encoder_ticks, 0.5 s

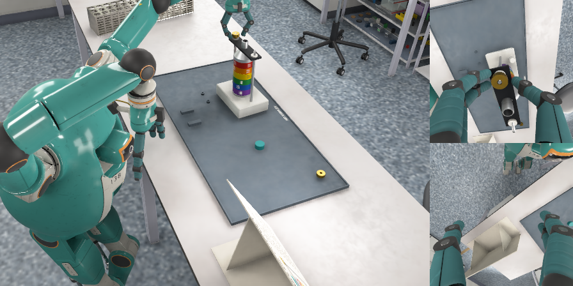R joints -12 146 62 97 -36 100 141, 319 -192 367, 0 0 -100, 1 100 0, 126, tips 0 -75 146, 12 74 147, -12 74 147. L joints 128 98 -105 62 -75 107 9, 399 607 278, 0 0 -100, 93 37 0, 34, tips 0 26 145, 12 -25 147, -12 -25 146. Torso joints 473. Base. Camera 630 -973 1108, -14 74 -65, 98 20 1
1906,3707,2757,3153,1640,3181,3653,126,0,-75,146,12,74,147,-12,74,147,3508,3160,851,2749,1192,3265,2156,34,0,26,145,12,-25,147,-12,-25,146,473,0,0,2048

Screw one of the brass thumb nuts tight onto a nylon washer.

1909,3707,2758,3152,1640,3183,3654,126,0,-75,146,12,74,147,-12,74,147,3550,3160,800,2749,1201,3262,2922,34,0,27,145,12,-25,147,-12,-25,147,472,0,0,2048
